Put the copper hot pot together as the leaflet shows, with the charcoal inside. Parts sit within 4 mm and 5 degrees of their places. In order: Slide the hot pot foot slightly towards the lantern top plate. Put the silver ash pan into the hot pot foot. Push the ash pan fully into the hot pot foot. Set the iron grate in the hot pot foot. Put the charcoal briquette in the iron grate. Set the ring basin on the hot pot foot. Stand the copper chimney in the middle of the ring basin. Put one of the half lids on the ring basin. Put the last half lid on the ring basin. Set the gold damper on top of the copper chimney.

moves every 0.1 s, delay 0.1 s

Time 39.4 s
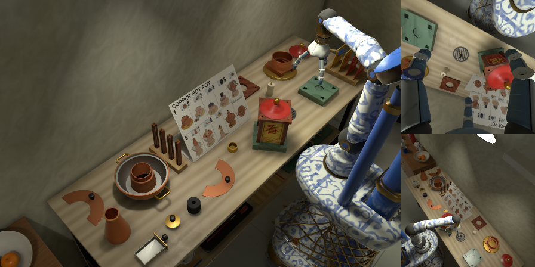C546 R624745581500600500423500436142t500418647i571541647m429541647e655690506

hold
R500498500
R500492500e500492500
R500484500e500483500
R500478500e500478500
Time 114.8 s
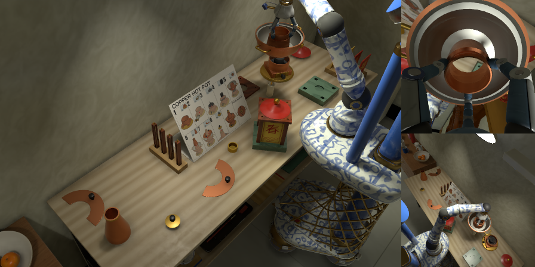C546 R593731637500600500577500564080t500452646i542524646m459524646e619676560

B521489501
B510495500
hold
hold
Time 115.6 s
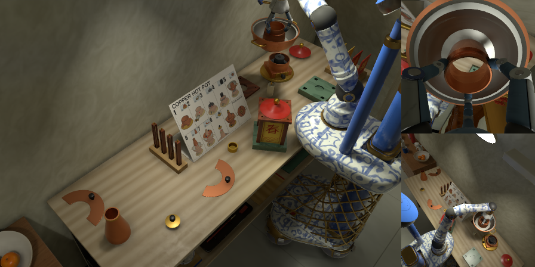C546 R589731647500600500577500564080t500452646i542524646m459524646e616676570

R504502506500502500500
R508508513500505500500
R513516523500509500500
R517522530500512500500
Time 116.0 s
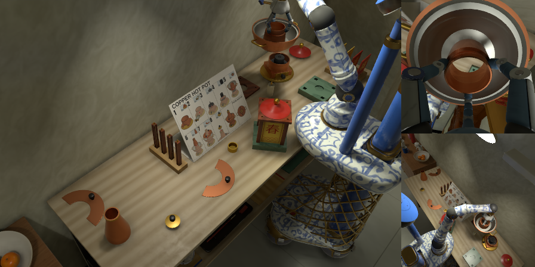C546 R591735651500600500580500560080t500452646i542524646m459524646e615677572

R519525534501513500500
R521526536501514500500
R521526536501514500500
R520526536500514500500
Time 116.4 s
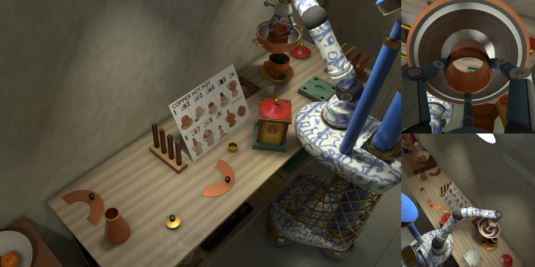C546 R600746665500600500590500543080t500452646i542524646m459524646e612684583

R519526536501514500500
R520527535501514500500
R518529531501512500500
R514530526501510500500
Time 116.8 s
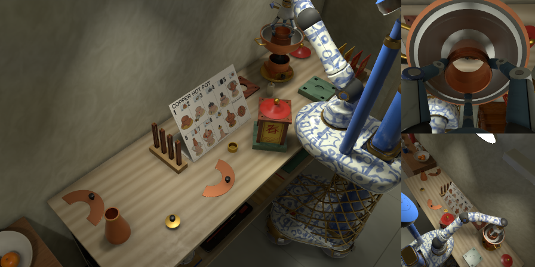C546 R608759680500600500597500524080t500452646i542524646m459524646e612694597

R509525517501506500500
R504517508501503500500e497512508
R502507502
hold
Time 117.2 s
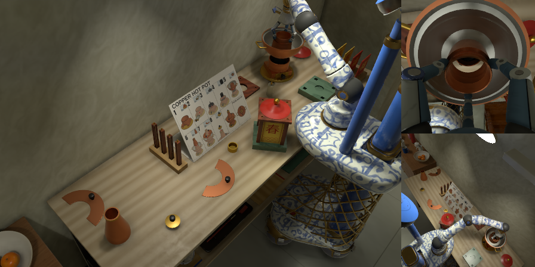C546 R611770687500600500599500516080t500452646i542524646m459524646e612701605

hold
hold
hold
hold
R501505499500501500500
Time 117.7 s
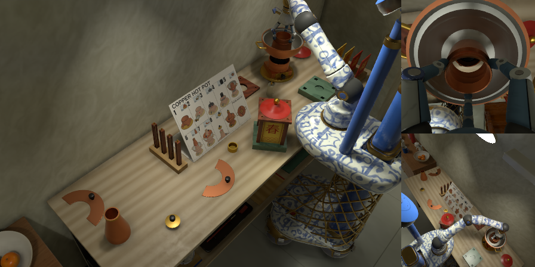C546 R612770687500600501599499516080t500452646i542524646m459524646e612702605

R501514498500502501500
R500519498
R500517499
R500514499
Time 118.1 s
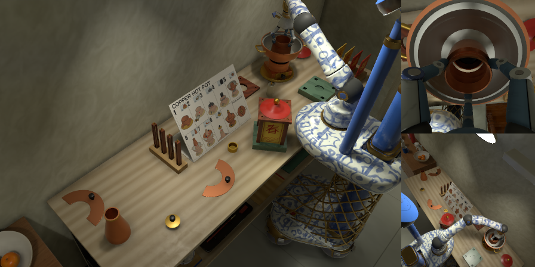C546 R612777686500600500599500514080t500452646i542524646m459524646e611703605

R500511500
R501509500
R501507500
R500503499
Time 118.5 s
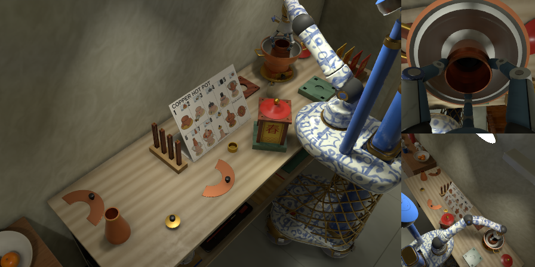C546 R612783687500600501599500514080t500452646i542524646m459524646e610705606

hold
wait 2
R501500500t500515498i480489497m519488496
R501499500t500501500i500500501m501500500
Rt500499500i501500500m499501500
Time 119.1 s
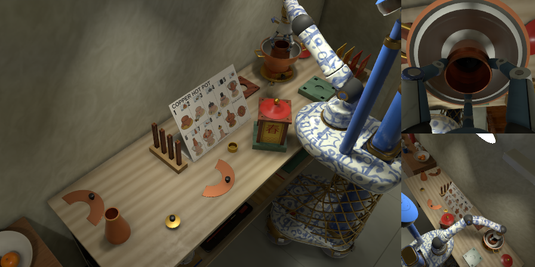C546 R612784687500600501599500515081t500451646i542524646m458524646e610706606

Rt500499500i501501500m499501500
R500498500t500499500i501501500m499501500
R500496500t500498500i502501500m498501500
R500488499t500493500i506503500m493504500
R499480497t500494500i505503500m494503500
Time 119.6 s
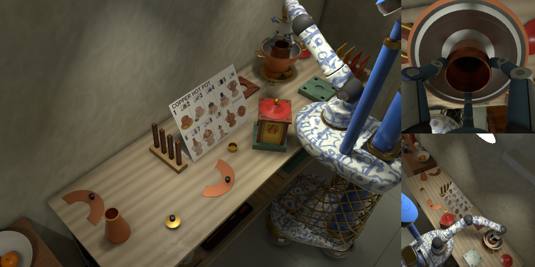C546 R612783687500600501599500514087t500448646i544526647m456526646e610705606

R493471487500497500500t500497500m496502500
R485467475500494501500
R477475461500490501500e490473463
R471487453500488501500
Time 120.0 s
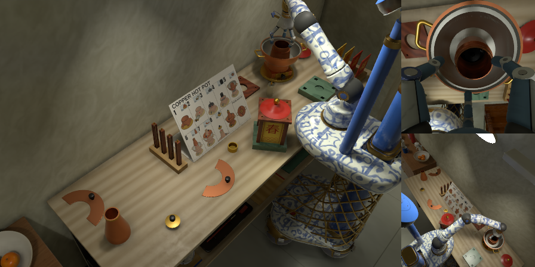C546 R609772681499600501598501519098t500443646i549528647m451529646e610698600

R468494449500488501500
R468496447499488501500
R468496447499487501500
R468496448500487501500
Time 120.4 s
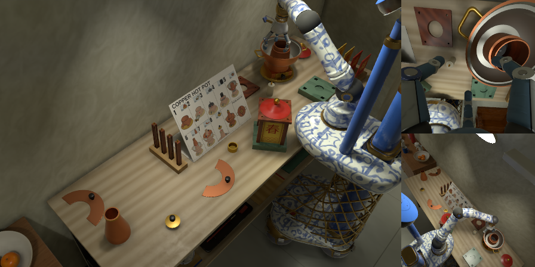C546 R596768661497600502593502536098t500443646i549528647m451529646e607687581

R468496448500487501500e504484461
R469496447500487501500
R468497448500488501500
R469497449500488501500
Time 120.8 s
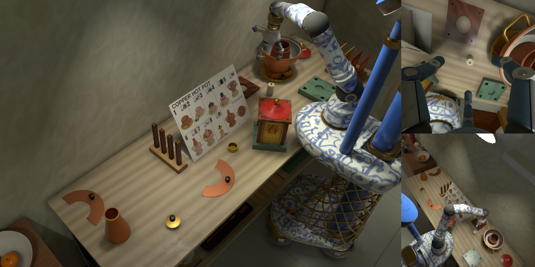C546 R582767638495600502585503553098t500443646i549528647m451529646e609679564

R468496448500487501500
R468496448500487501500
R469496448500487501500
R469496449500487501500e507497479
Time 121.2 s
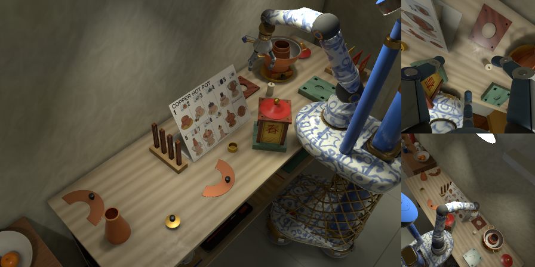C546 R568765616493600502573504568098t500443646i549528647m451529646e615674552

R468496447500487501500e504499479
R468496447500488501500
R468496448500487501500
R469496449501487501500
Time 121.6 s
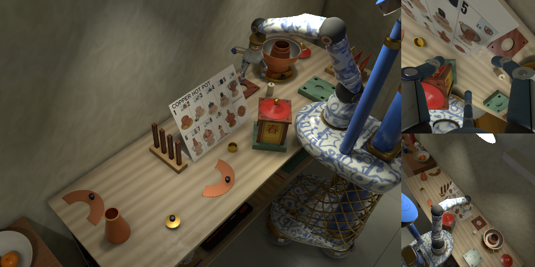C546 R554763594492600502559504580098t500443646i549528647m451529646e617673543

R470497451501488502500
R473497455500489502500
R480497466500492501500
R487498478500495501500
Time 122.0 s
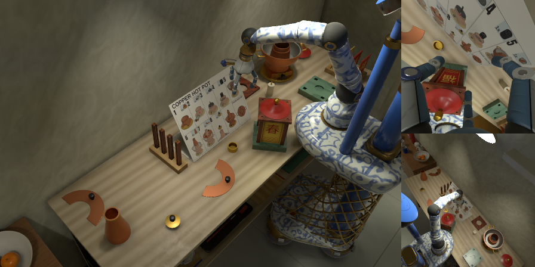C546 R543762576490599502546503589098t500443646i549528647m451529646e616675536

R493499490
hold
R500500500
hold
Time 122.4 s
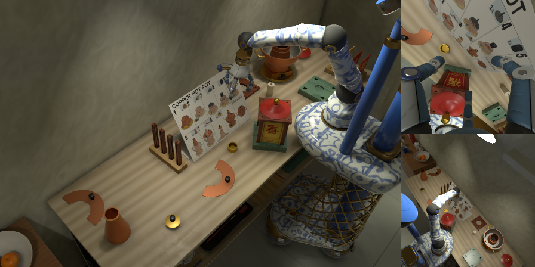C546 R538762568489599501540503592098t500443646i549528647m451529646e615676535

hold
B494503500
B485508499
B475513499
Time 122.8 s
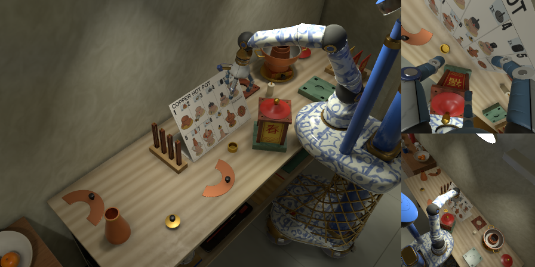C546 R538762568489599501540504591098t500443646i549528647m451529646e616675534

B468516499
B464518499
B466517498
B473514499
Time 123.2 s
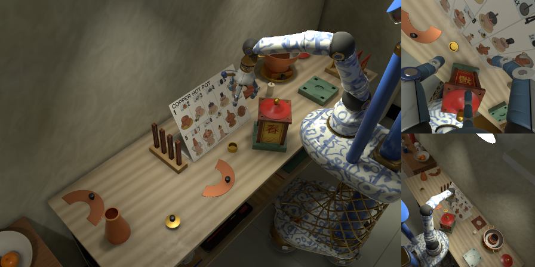C546 R542762554489599501541503591098t500443646i549528647m451529646e620675521

B482509499
B492504500
B498503500
B501506500
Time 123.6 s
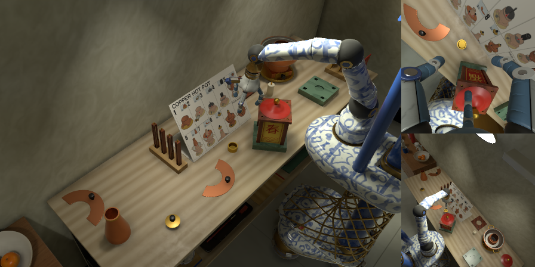C546 R545762546489599502541503591098t500443646i549528647m451529646e623675512

B500511500
B500516500
B500521500
B500526500
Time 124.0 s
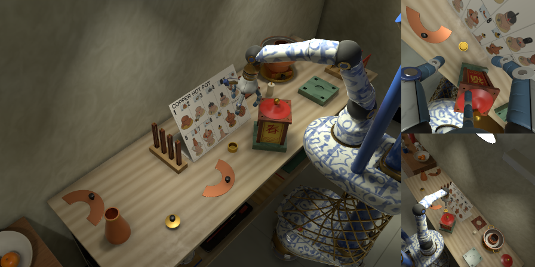C546 R543762543489599501541503591098t500443646i549528647m451529646e620675509

R499500500 B500530500
B500533499
B500536499
B500540500
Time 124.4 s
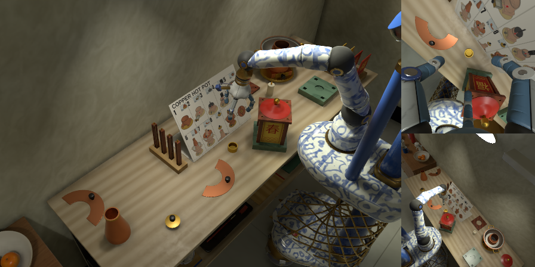C546 R535762535489599501541503591098t500443646i549528647m451529646e611675501

B500543500
B500545500
B500548499
B500549500
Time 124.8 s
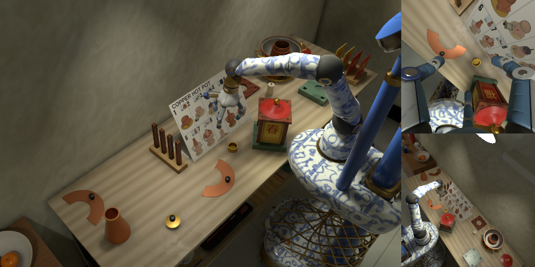C546 R521762522489599501541503591098t500443646i549528647m451529646e599675488

B500551500
B500551500
B500552499
B500552499
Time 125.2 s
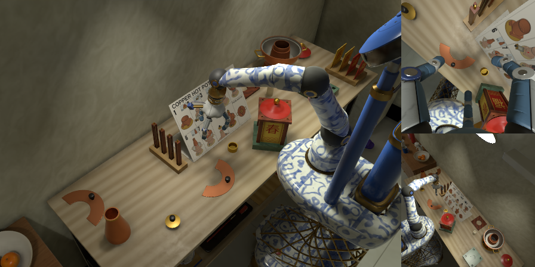C546 R506762507489599501541503591098t500443646i549528647m451529646e584675473

B500551500
B500551500
B500549500
B500547499
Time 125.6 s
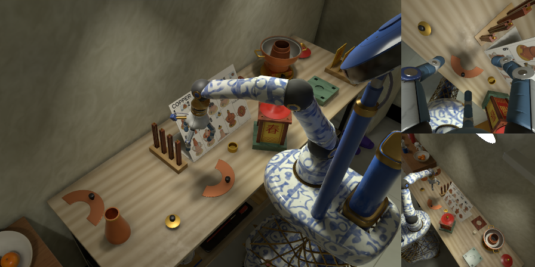C546 R490762492489599501541503591098t500443646i549528647m451529646e568675458

B500545499
B500542500
B500539500
B500535500
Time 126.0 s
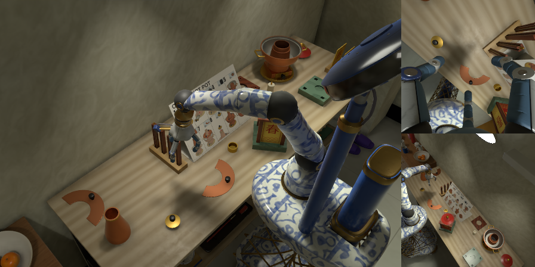C546 R478762480489599501541503591098t500443646i549528647m451529646e554675444

B500532500
B500528500
B500523500
B500519500
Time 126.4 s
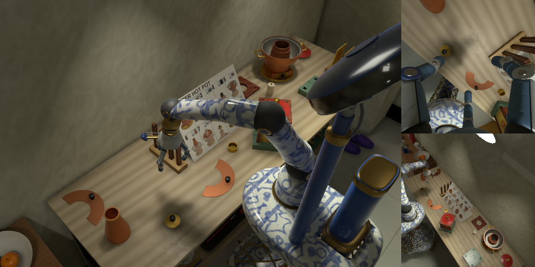C546 R467762469489599501541503591098t500443646i549528647m451529646e545675435

B500514500
B500510499
hold
B504503500
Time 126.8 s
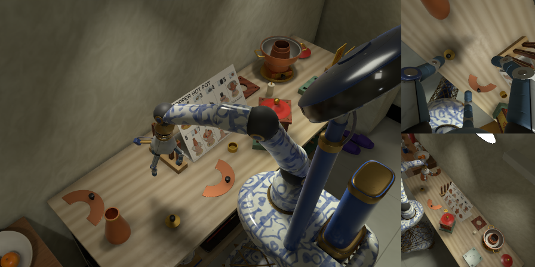C546 R462762464489599501541503591098t500443646i549528647m451529646e540675430

B510504501
B514507501
B511505501
hold
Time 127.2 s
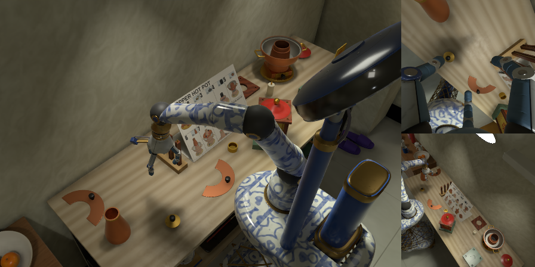C546 R459762465489599501541503591098t500443646i549528647m451529646e536675431

hold
hold
hold
hold
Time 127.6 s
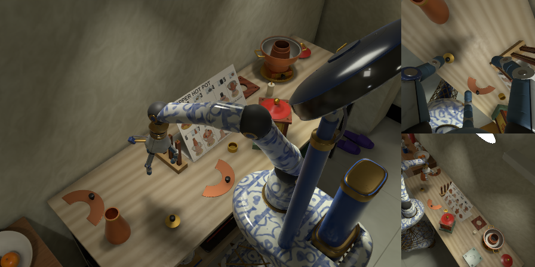C546 R458762466489599501541503591098t500443646i549528647m451529646e535675432

hold
R493503493500498500500t500504500i498499500m503498500
R485506485500496500500t500510500i493496500m507496500
R474511474501494501500t500502500i499499500m501499500
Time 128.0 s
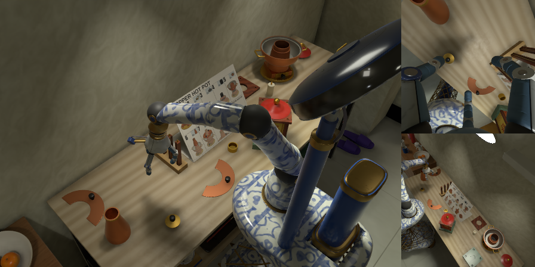C546 R457762465489599501540504591097t500444646i549528647m451528646e534676431

R466515466501491501500t500507500i490494500m510494500
R460517460501490501500t500501500i498499500m502499500
R457518457501489502500t500504500i496498500m504498500
R457519456502489502500t500504499i494497499m506497499
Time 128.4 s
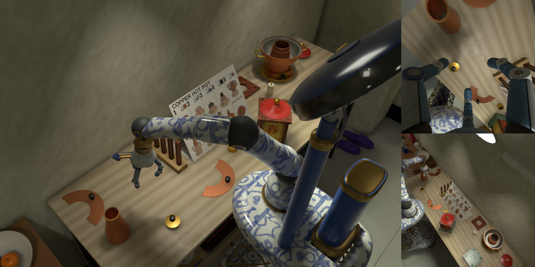C546 R443768452488599501529502596080t500451647i542524647m459524647e525683427

R458519456501489502500t500516497i480488495m520488495
R460523461501490502500t500502500i497498500m503498500
R465527468501491502500i504502501m495503501
R476526479500494502500
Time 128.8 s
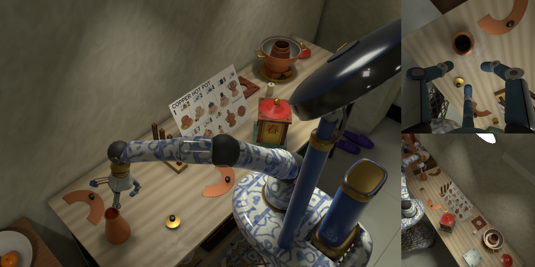C546 R425777434487599502514500599055t500461645i530517645m471517644e513698422

R487521490m495503501
R495512497500499501500
Ri501501500e499504496
hold
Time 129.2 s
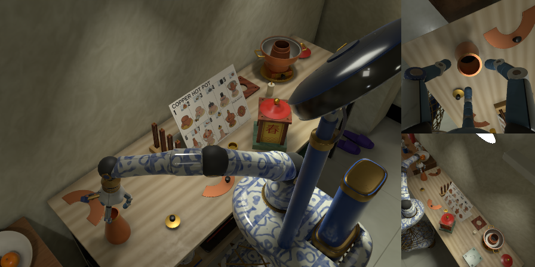C546 R418785428486599502509500600073t500455646i538522647m461522647e507706421

hold
R498507501t500503500i498499500m502499500
R496515502t500505500i496497500m504497500
R496520502m504497500
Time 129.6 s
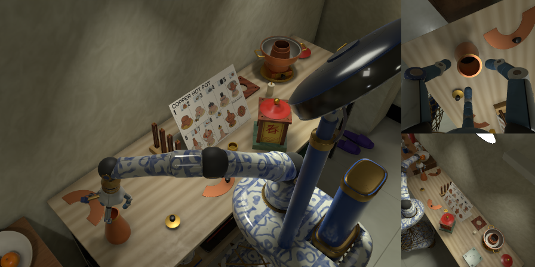C546 R418787428485599502509500600073t500456646i538522646m461522647e507707420

R497521501t500505500i496498500m504497500
R498517501t500505500i496498500m505498500
R498513501t500505500i496498500m505498500
R499507501t500505500i496498500m505498500
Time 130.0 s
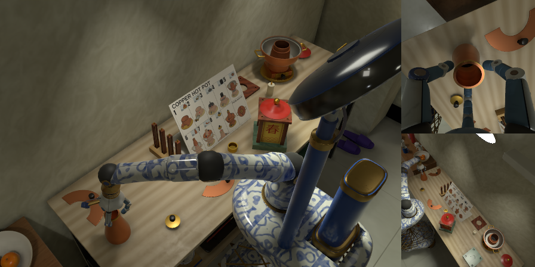C546 R417795429486599502508499600061t500462646i534519647m466519647e504712421

Rt500499500i496498500m505497500
R500500500t500499500i496498500m500499500
Rt500506499i493496498m507496498
Rt500518495i480488492m521488492
Rt500528490i469482484m533481483
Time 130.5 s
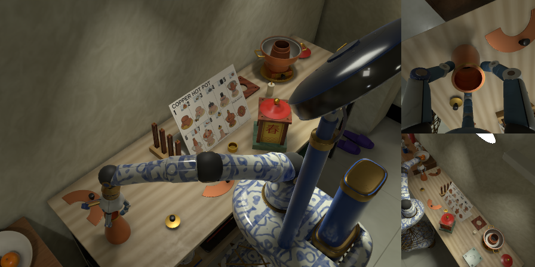C546 R416797429485599502509499600055t500464647i530517647m469518647e504713421

Rt500529488i466480481m535480480
Ri466481481
Rm533479481
hold
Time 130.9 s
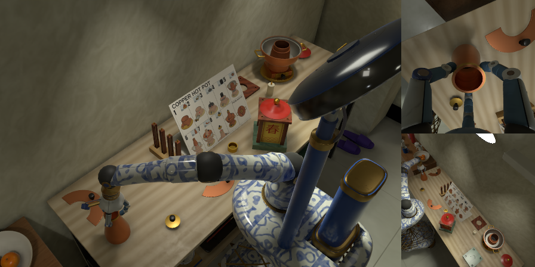C546 R416797429485599502509500600051t500467646i529516646m472518646e504713421

R501498500
R501489501
R502478505
R506465517500502500500
R511457530500503500500
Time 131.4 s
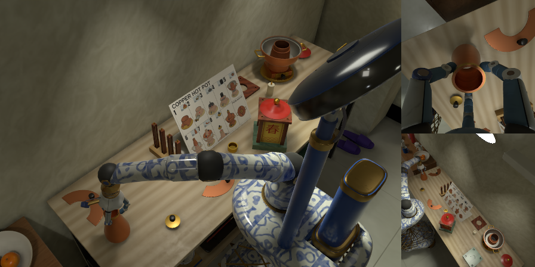C546 R417793429485599502508500600051t500467646i529516646m472518646e504711421

R516459541500503500500
R520464548500504499500i465482481
R523466552500505499500e514475517
R524466551500505500500
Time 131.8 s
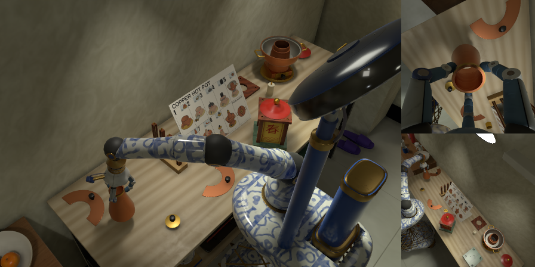C546 R423776446486599502513500599051t500467646i529517646m472518646e510698428

R526466550500505500500
R527466550500505499500
R529466550500504499500
R530466548500504499500
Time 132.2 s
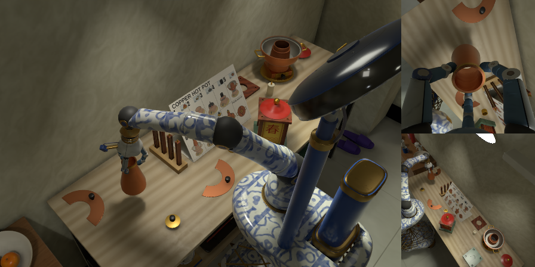C546 R434762467486599503521500598051t500467646i529517646m471517646e518688435

R532466546501505500500
R533466546501505499500
R535467545500505499500e516487514
R536470545500505500500
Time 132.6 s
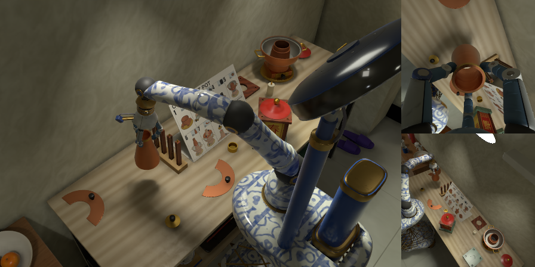C546 R447748487486599504527500596051t500467646i529517646m471517646e526680443

R540476545500505500500
R543482545500505499500
R545488544500505499500
R547491543501506499500
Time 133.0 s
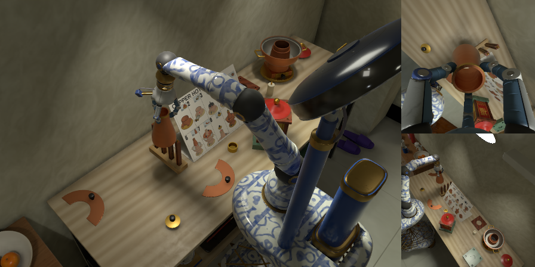C546 R464738506486599504534501594051t500467646i529517646m471517646e534675449

R549492541501506500500
R551492540501505500500
R550492537500505500500e514495510
R546493532500505499500
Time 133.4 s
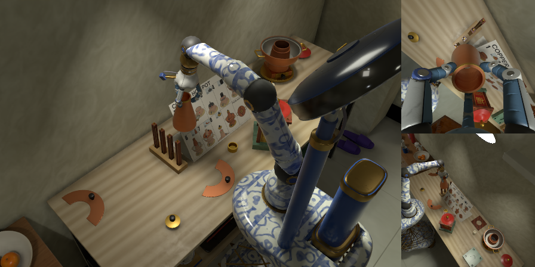C546 R482735521487599506541500591051t500467646i529517646m471517646e542671455

R535494524500504499500i465483481
R524496516
R512497508
R504498502
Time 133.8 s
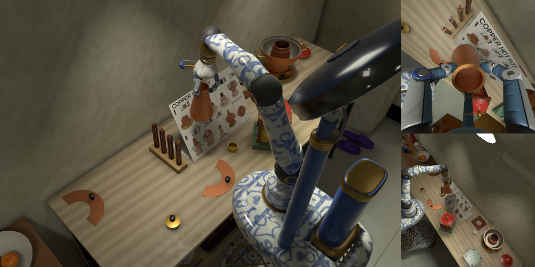C546 R500733534487599506546500589051t500467646i529517646m471517646e546670458

hold
hold
hold
hold
B497498500
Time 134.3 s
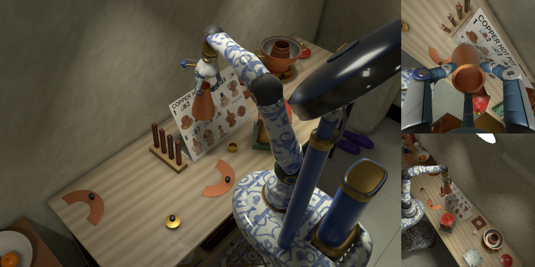C546 R501732535488599506546500589051t500467646i529517646m471517646e546670458

B489495501
B482491502
B483491502
R501499500 B491495501
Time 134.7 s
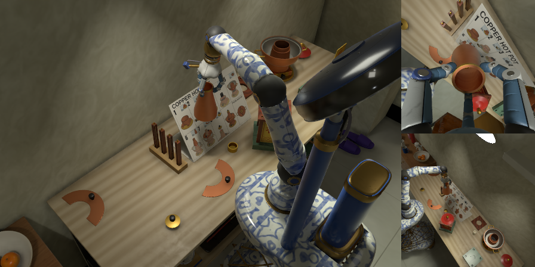C546 R505732533488599506546500589051t500467646i529517646m471517646e550670457

B498496500
B501491500
B501484500
B500477500
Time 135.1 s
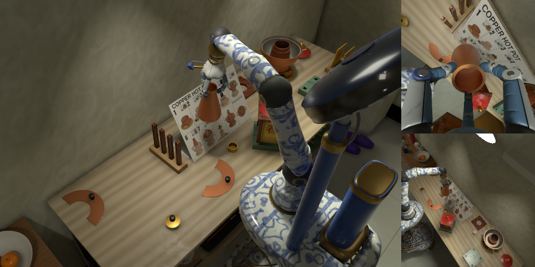C546 R508732533488599507546500589051t500467646i528517646m471517646e554670457

B500471500
B500466500
B500460499
B500455499
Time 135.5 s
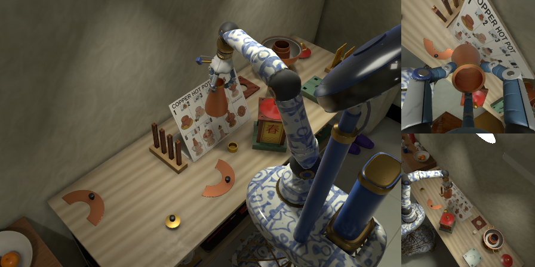C546 R517732542488599506546500589051t500467646i528517646m471517646e562670465

B500451500
B500447500
B500443499
B500441499
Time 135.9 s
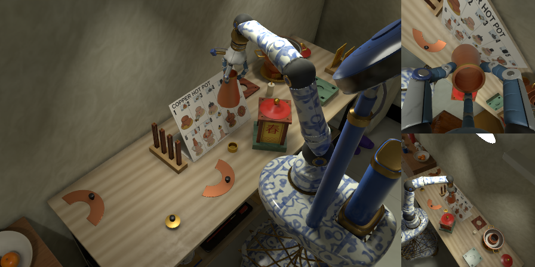C546 R531732556488599507546500589051t500467646i528517646m471517646e577670480

B500439500
B500438500
B500436499
B500437499
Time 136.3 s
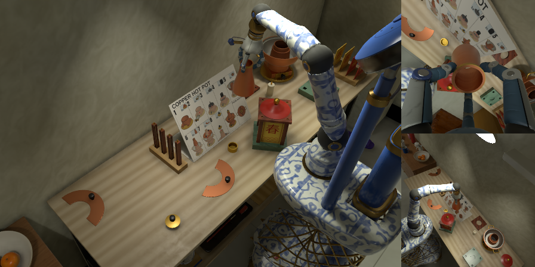C546 R550732574488599507546500589051t500467646i528517646m471517646e595670498

B500437500
B500438500
B500442499
B500444499
